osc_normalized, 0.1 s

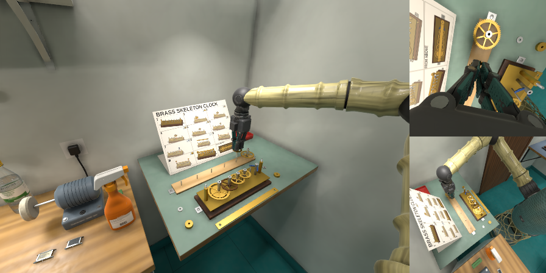R 737 -355 957, 0 0 -100, -96 -29 0, 6. Base. Camera 138 -25 1350, 86 -24 -46, -27 -96 0

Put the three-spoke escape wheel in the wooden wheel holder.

[0.004, 0.000, -0.015, 0.000, 0.000, 0.000, 1.00, 0.000, 0.000, 0.000]
